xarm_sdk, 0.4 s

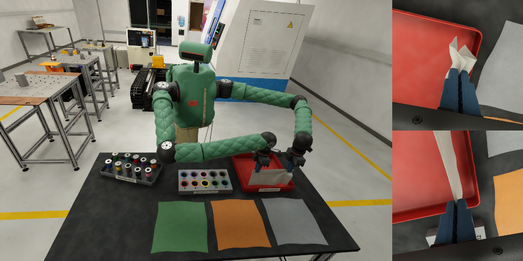R 733 158 1000, 2 -1 -100, 97 -25 2, 2. L 783 346 1001, 2 0 -100, 96 -26 2, 2. Base. Camera 1300 -473 1747, -77 32 -56, 34 94 7
right.set_servo_cartesian([732.5, 158.1, 1000.2, 179.1, 0.1, 75.3])
right.set_gripper_position(18)
left.set_servo_cartesian([782.7, 345.6, 1000.8, 179.0, -0.2, 74.8])
left.set_gripper_position(17)
base.move(0.0, 0.0, 0.0)

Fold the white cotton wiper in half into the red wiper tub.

right.set_servo_cartesian([705.7, 163.6, 965.9, 176.0, 0.3, 75.0])
right.set_gripper_position(1)
left.set_servo_cartesian([755.5, 352.6, 966.7, 176.1, -0.5, 74.9])
left.set_gripper_position(0)
